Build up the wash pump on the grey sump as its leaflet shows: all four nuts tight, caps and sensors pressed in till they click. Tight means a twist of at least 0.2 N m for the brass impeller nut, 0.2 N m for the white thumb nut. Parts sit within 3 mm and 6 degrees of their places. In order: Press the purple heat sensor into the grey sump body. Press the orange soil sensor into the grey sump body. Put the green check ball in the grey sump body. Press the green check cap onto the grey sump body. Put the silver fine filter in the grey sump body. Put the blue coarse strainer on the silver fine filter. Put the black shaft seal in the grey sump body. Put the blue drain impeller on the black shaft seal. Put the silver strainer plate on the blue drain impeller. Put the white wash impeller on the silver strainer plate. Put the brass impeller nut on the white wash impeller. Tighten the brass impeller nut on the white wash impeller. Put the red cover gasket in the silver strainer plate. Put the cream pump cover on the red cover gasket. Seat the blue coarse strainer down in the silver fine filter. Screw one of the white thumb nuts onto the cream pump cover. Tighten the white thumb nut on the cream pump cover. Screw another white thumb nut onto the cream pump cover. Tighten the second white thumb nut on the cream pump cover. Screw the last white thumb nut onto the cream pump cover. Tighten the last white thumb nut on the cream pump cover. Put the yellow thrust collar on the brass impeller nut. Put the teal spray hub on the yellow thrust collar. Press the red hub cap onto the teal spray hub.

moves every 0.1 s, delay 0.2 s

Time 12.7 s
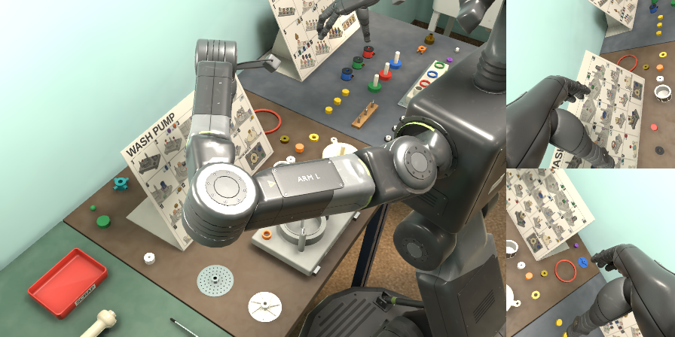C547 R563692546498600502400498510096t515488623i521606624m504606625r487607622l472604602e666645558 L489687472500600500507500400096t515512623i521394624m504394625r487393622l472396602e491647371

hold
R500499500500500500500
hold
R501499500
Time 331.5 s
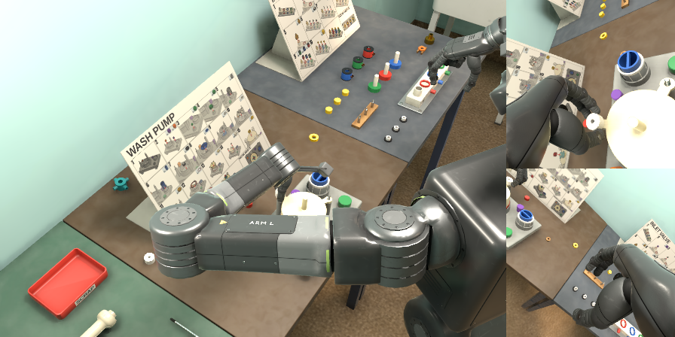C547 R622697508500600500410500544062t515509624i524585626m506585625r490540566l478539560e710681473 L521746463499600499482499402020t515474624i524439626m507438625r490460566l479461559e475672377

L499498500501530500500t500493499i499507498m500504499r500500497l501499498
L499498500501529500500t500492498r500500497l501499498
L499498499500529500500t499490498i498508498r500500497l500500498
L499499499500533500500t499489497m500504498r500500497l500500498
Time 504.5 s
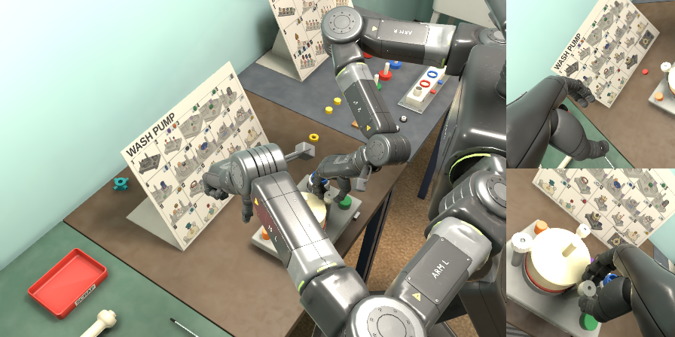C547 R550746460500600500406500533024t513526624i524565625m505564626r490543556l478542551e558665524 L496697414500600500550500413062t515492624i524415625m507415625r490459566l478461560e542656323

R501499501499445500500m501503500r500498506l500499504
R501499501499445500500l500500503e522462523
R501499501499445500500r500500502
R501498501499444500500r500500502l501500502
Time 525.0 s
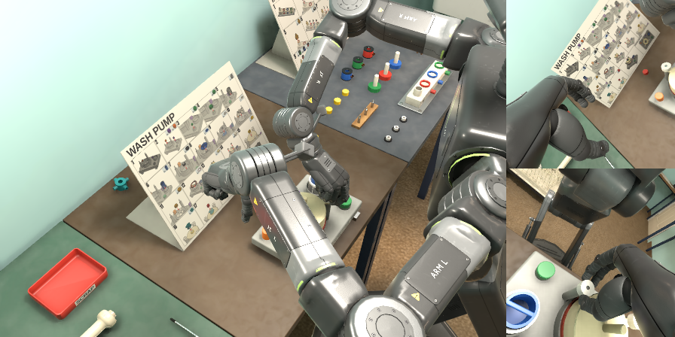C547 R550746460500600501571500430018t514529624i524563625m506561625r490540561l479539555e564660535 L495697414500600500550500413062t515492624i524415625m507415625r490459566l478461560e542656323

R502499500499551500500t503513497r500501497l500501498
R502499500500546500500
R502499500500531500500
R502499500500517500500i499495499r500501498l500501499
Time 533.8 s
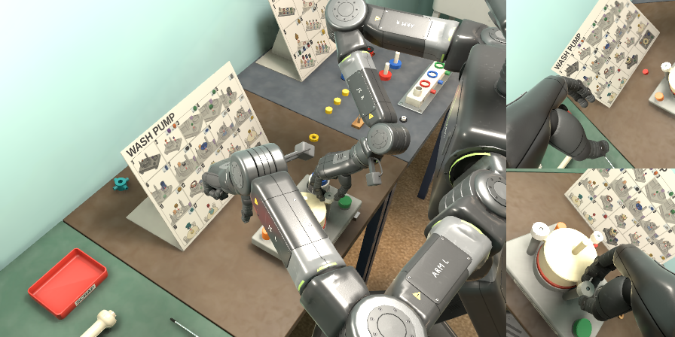C547 R550746461500600500409500542018t514529624i524562626m506562625r490543556l478541551e556671520 L495697413500600500550500414062t515492624i524415625m507415625r490459566l478461560e542655323

hold
hold
R501499499500512500500i498491497m500494498e497504492
R501499499500522500500
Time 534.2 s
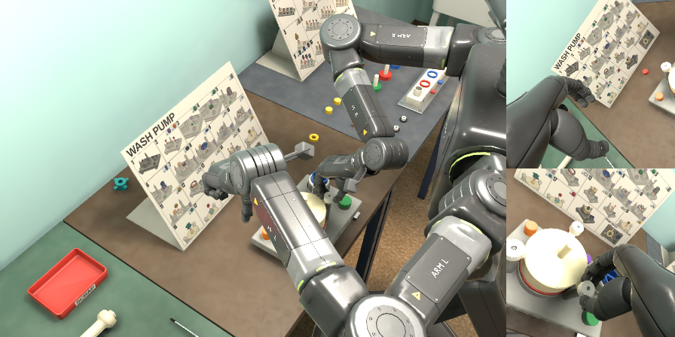C547 R550746461500600500422500562017t513530624i524562626m506562625r490543556l478541551e555675518 L495697414500600500550500413062t515492624i524415625m507415625r490459566l478461560e542655323

R501499499500519500500
hold
hold
Rt506509498i499493498m500495498
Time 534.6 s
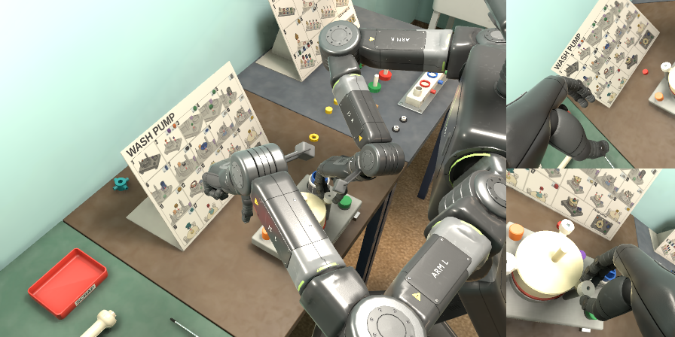C547 R550746461500600501437500577017t512530624i524562626m506562626r490543556l478541551e555678514 L495697413500600500550500414062t515492624i524415625m507415625r490459566l478461560e542656323

R502499500499497501500t502503499i500498499m500498499
R501499500499478501500t500499500i500501500m500501500
R501500500499456500500i499501500m500501500e505472520
R501499500500443500500t500498500i499502500m500502500e511470535
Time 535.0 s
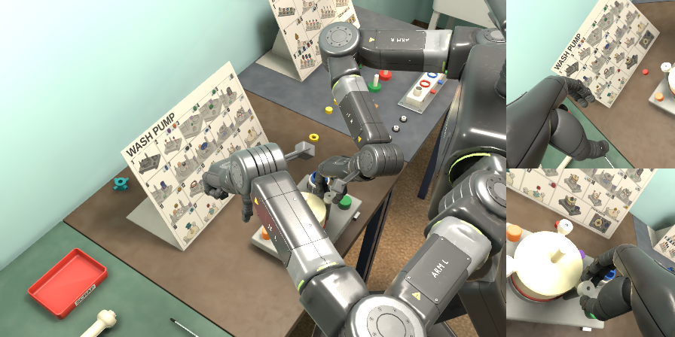C547 R550746460500600500434500575019t512530624i525563626m506563626r490543556l478541551e555676516 L495697414500600500550500413062t515492624i524415625m507415625r490459566l478461560e542656323

R501499500500440500500t500498500i500502500m500502500e523487551
R501499501499440500500t500494500i500507500m500506500r500499501l500499501
R501499501499441500500t501495500i500509499m500506499r500499502l500499504
R501499501499442501500t502497500i500507499r500498506l500499503e526462533
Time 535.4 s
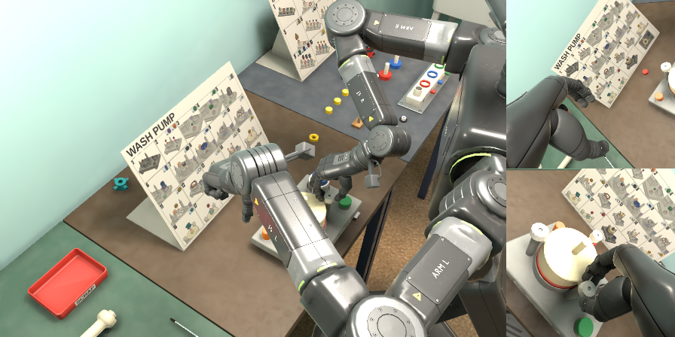C547 R550746460501600500400501506024t512527624i524565626m506566626r490543556l478541551e563668534 L496697413500600500550500413062t515492624i524415625m507415625r490459566l478461560e542656323

R500499501499445501500t502504500i500496500m500497500r500498509l501498507e522465523
R500498501499462500500t502506500i500496500e515479514
R500498501499486500500i500496500
R500500501499515500500t501504500i500495500m500495500
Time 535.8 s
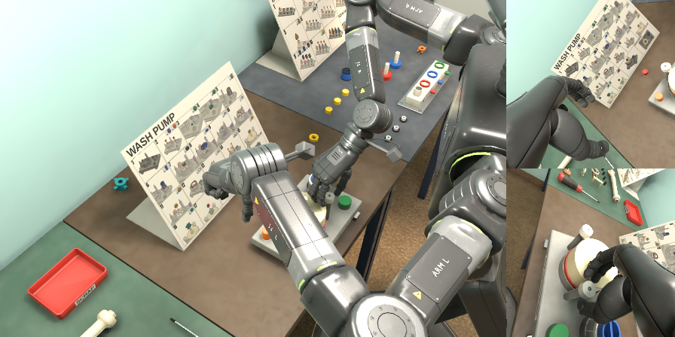C547 R550746460500600501425500434029t514525624i524569625m506569625r490540564l479539557e571655544 L496697414500600500550500414062t515492624i524415625m507415625r490459566l478461560e542656323

R501500501499538500500t500499500m500495500e491534494
R501500501500549500500i500495500m500495500
R501499500500552500500i500495500m500499500e478539471
R501499500500554500500i500499500m500499499
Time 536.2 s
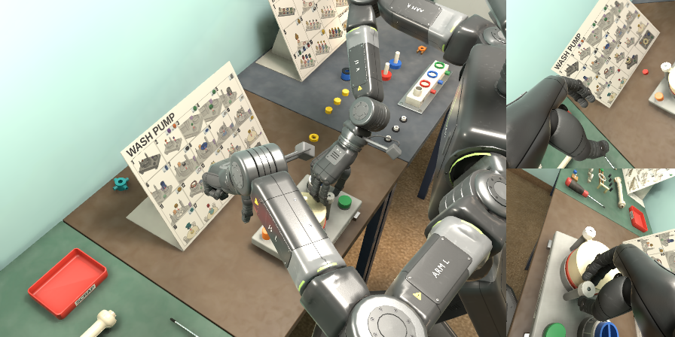C547 R550746460500600500410500456022t515527624i524564625m506564626r490540566l479539559e569665542 L496697414500600500550500413062t515492624i524415625m507415625r490459566l478461560e542656323

R501499500500554500500t500505499i499498499m500496498r500500499e479540459
R502500501501553500500t501510498i499497499m500494498r500500497l500501498
R502499501501551500500t501513497i499495498m500493497l501500497e486532459
R502499501501534500500m500492497r500500497l501501497e491517471
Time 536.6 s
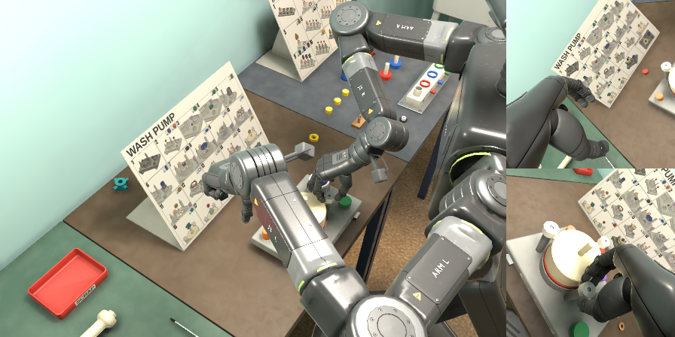C547 R550746460501600499404501528020t515528624i524562625m506564625r490540565l479539559e561682528 L495697413500600500550500414062t515492624i524415625m507415625r490459566l478461560e542656323

R502499501501516501500i499494498m500491497r500500497l501501497
Rt505510498i499495499r500500497
Rt506510498r500500497l500500498
R503499501500502500500m499490496r500501497l500500498
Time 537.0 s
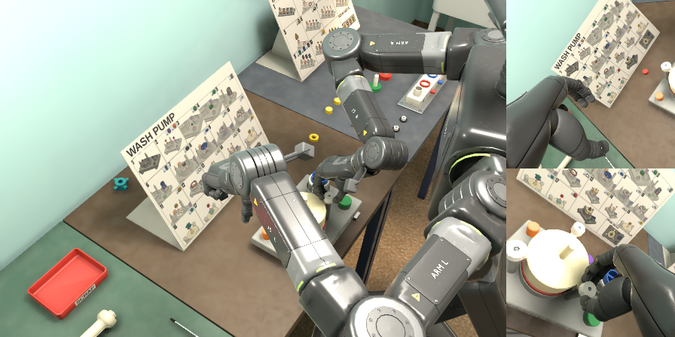C547 R550746460500600500422500563017t512530624i524560625m507564626r490540561l479540555e559686521 L495697413500600500550500414062t515492624i524415625m507415625r490459566l478461560e541656323

R502499501500511499500e496499491
R502499501500521499500t506510497r500501498l500501498e493496484
R502499501501518500500
Re496496492
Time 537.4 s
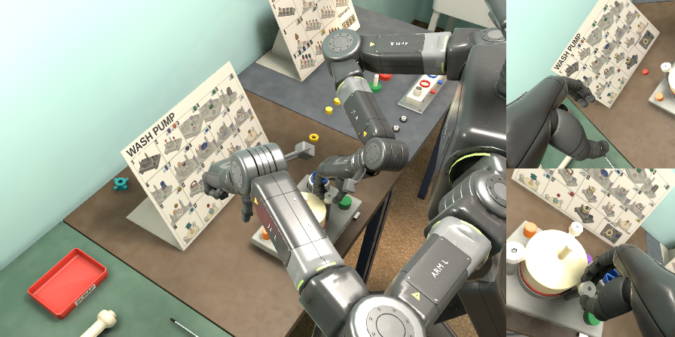C547 R550746460500600499428501570017t513530624i524561625m507564626r490541558l479540553e557685518 L495697414500600500550500413062t515492624i524415625m507415625r490459566l478461560e542656323

Rt507511497r499501499l500501499
hold
Rt506509498i499496498m499492497r500501499
Rt502503499i499498499m500497499r501500500
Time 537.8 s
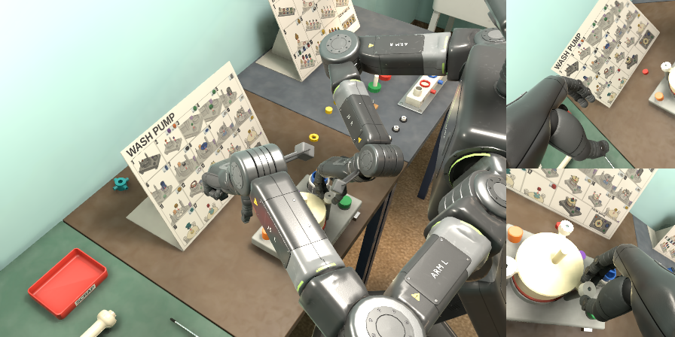C547 R550746460500600500437500577017t513530624i524560625m507564626r490542557l478541552e557684516 L495697414500600500550500414062t515492624i524415625m507415625r490459566l478461560e542656323

R503499501500499500500t500499500i500501500m500501500l500499501e497491498
R502499501500480500500t500499500m500501500r500499501e496472505
R502500501500458500500t500498500i500501500m500502500
R502499501500444500500t500497500i500502500m500502500e510468534
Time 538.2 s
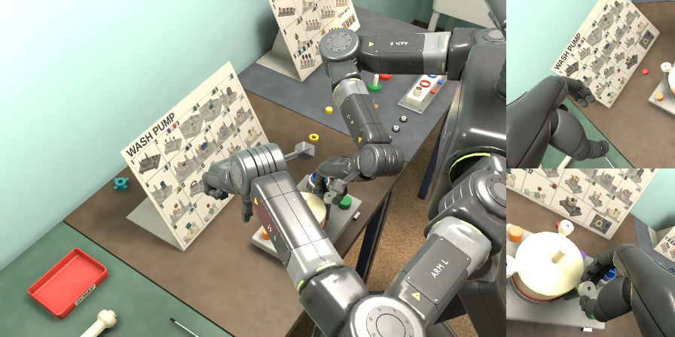C547 R550746460500600500429500571021t513529624i525563625m506565626r491542557l478541552e556680517 L495697414500600500550500413062t515492624i524415625m507415625r490459566l478461560e542656323

R502499501499441499500t500495500i500506500m500506500r500500501e523485550
R501499501499440500500t501495501i499509500r500500502l501499503
R500499501499441501500t502497501i499506500r500501504
R500499500499441501500i499505500m500501499r500500504e526461534
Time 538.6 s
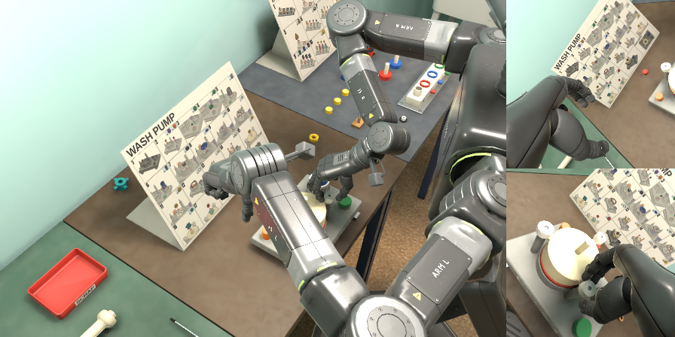C547 R550746460501600500400501498030t513524624i524567625m506570626r490541558l478540553e563670534 L496697414500600500550500413062t515492624i524415625m507415625r490459566l478461560e542656323

R500499500499443500500t501503500i500499500m500498500r500499506l500499505
R501498501499461500500t501507500i500496500m500495500e514474512
R500498501
R500499500499512500500t500505500i500495500m500495500
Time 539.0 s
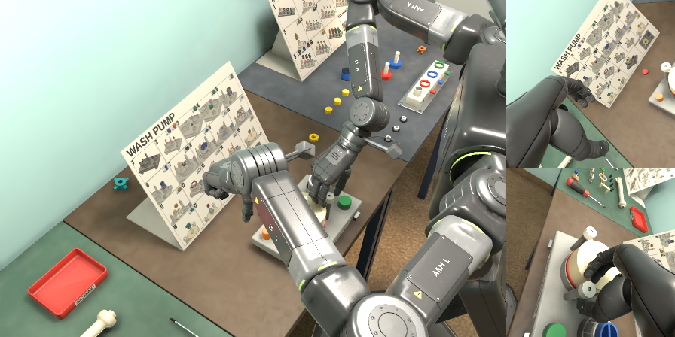C547 R550746460500600500427500432029t515525625i524570625m506568625r491540565l478539559e571655544 L496697414500600500550500414062t515492624i524415625m507415625r490459566l478461560e542656323

R500499501500536500500t500500499i500495500m500495500e492532496
R501500501500549500500t500501499i500495500m500495500
R501499500500553500500i500495500m500499500e478540472
R501499499500553500500t500499500i500495500
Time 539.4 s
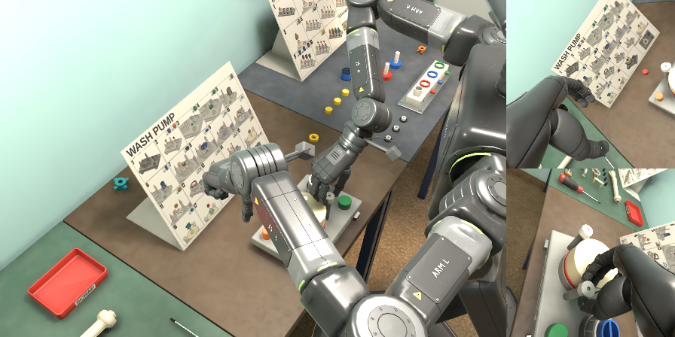C547 R550746461500600500407500462021t515527624i524564625m506563626r490540566l478539559e569666543 L496697414500600500550500413062t515492624i524415625m507415625r490459566l478461560e542656323

R501499500500554501500t500502500i500499500m500497499e477537458
R502500501501553501500t501507499i499498499m500494498r500500499l501501499
R503500501501552500500t501512497i499496498m499492497r500500497l501500497e484528457
R503499500501536500500t502512497i499495498m499492497l501500497e488513469
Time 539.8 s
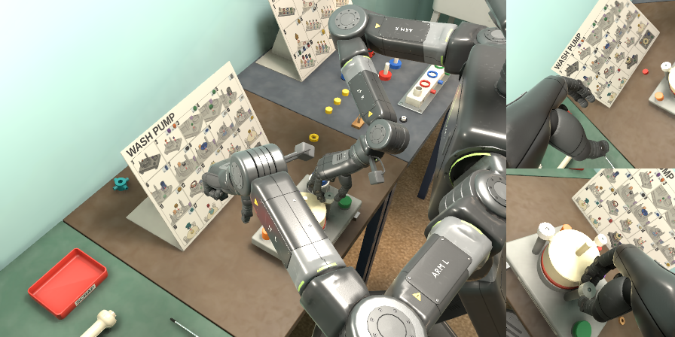C547 R550746460500600499406500535020t514528624i524561625m507563626r490540566l479539559e561681528 L495697413500600500550500414062t515492624i524415625m507415625r490459566l478461560e542656323

R502499501501516500500r500500497l501500497
R502499501m500491496r500500497l501500498
Rt505510497l500500498
R502499501500502500500r499500497l500500498
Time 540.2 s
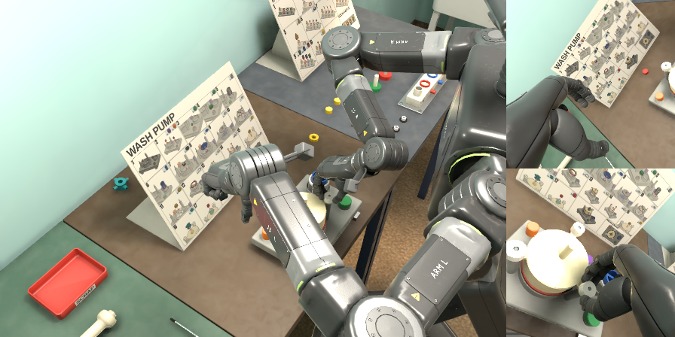C547 R550746460500600500422500562018t513530624i524561625m506564626r491540562l480539556e558684521 L495697413500600500550500413062t515492624i524415625m507415625r490459566l478461560e542656323

R502499501500510500500e495495490
R502499501500520500500r500501497l500501498e492492482
R503499501501519500500
Re496497491
